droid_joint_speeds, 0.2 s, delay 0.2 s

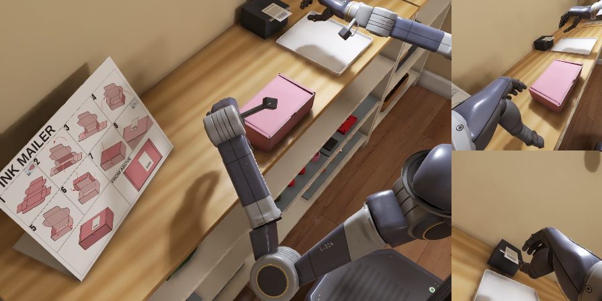R joints 70 57 -83 93 2 -29 55, 649 -349 945, 69 -6 -72, 72 -7 69, 22, tips 15 28 124, 21 66 126, 4 65 126, -13 66 122, -27 68 109. L joints 47 57 -57 91 75 -77 1, 532 135 930, -12 -34 -93, -84 53 -9, 96, tips 15 21 118, 21 -103 125, 4 -104 125, -13 -101 121, -27 -90 109. Torso joints 513. Base. Camera 87 763 1816, 38 -49 -79, -78 -63 1

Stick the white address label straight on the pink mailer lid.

[0.00, 0.00, 0.00, 0.00, 0.00, 0.00, 0.00, 0.77, 0.000, 0.000, 0.000, 0.000, 0.000, 0.000, 0.000, 0.000, 0.000, 0.000, 0.000, 0.000, 0.000, 0.000, 0.000, -0.26, 0.30, -0.08, -0.18, -0.01, -0.19, -0.34, 0.00, 0.000, 0.044, -0.025, 0.000, 0.016, 0.001, 0.000, 0.017, -0.002, 0.000, 0.016, 0.000, 0.000, 0.000, 0.000, 0.000, 0.000, 0.000, 0.00]
